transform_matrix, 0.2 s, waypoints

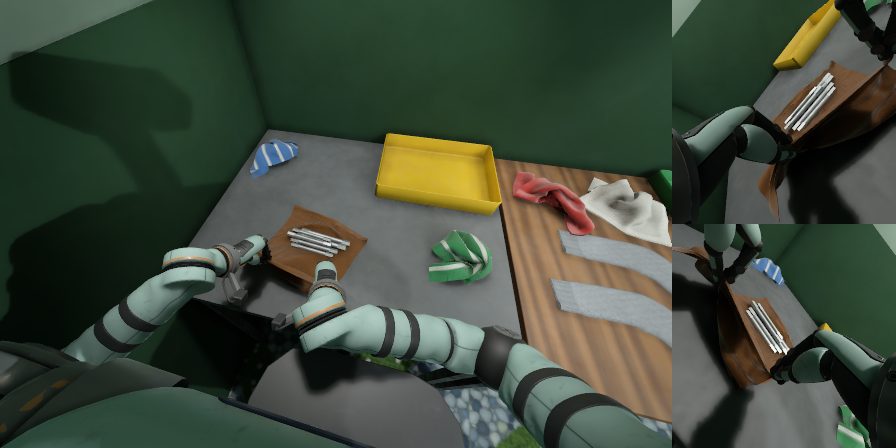R 316 107 856, 14 3 -99, 97 21 14, 0, tips 11 39 105, 18 40 105, 3 37 105. L 342 266 856, 17 -4 -99, -96 21 -17, 0, tips 11 -35 105, 19 -41 105, 4 -41 105. Base. Head 14 49. Camera 120 21 1381, 56 16 -81, 25 -97 -2
right matrix: -0.208 0.969 0.136 0.316 0.978 0.206 0.030 0.107 0.001 0.139 -0.990 0.856; gripper: 0.000; thumb: 0.011 0.039 0.105; index: 0.018 0.040 0.105; middle: 0.003 0.037 0.105
left matrix: -0.210 -0.964 0.165 0.342 -0.978 0.206 -0.041 0.266 0.005 -0.170 -0.985 0.856; gripper: 0.000; thumb: 0.011 -0.035 0.105; index: 0.019 -0.041 0.105; middle: 0.004 -0.041 0.105
base: 0.000 0.000 0.000
head: 0.250 0.848

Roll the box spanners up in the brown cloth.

right matrix: -0.209 0.968 0.135 0.318 0.978 0.207 0.031 0.110 0.002 0.139 -0.990 0.845; gripper: 0.001; thumb: 0.018 0.074 0.084; index: 0.014 0.017 0.091; middle: 0.005 0.026 0.098
left matrix: -0.209 -0.964 0.165 0.339 -0.978 0.205 -0.040 0.267 0.005 -0.170 -0.985 0.845; thumb: 0.018 -0.069 0.084; index: 0.014 -0.018 0.091; middle: 0.004 -0.029 0.098
head: 0.248 0.848
